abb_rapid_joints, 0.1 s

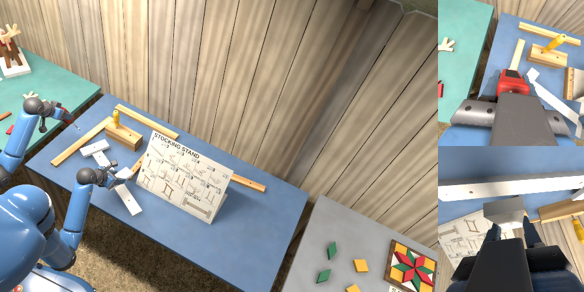R joints -6 0 124 -20 -86 -153, 539 -242 116, 62 -27 -74, 43 90 3, 48. L joints -12 35 100 -1 -95 3, 697 87 240, 62 -11 -78, -15 -99 2, 46. Torso joints 611. Base. Camera -281 -731 1544, 63 6 -77, 26 -95 15
T_ROB_R: MoveAbsJ [-6.1,0.5,123.9,-19.6,-86.4,-153.0], vmax, fine, tool0;
T_ROB_R: g_MoveTo 48.2;
T_ROB_L: MoveAbsJ [-12.2,34.6,99.8,-1.2,-95.4,3.4], vmax, fine, tool0;
T_ROB_L: g_MoveTo 46.2;
Set_torso [611.4];
Set_base [0.0,0.0,0.0];

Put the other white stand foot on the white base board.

T_ROB_R: MoveAbsJ [0.3,-4.4,126.7,-19.4,-82.8,-154.0], vmax, fine, tool0;
T_ROB_R: g_MoveTo 38.5;
T_ROB_L: MoveAbsJ [-12.2,34.6,100.1,-1.3,-95.6,3.4], vmax, fine, tool0;
T_ROB_L: g_MoveTo 36.2;
Set_base [-0.1,0.1,0.0];
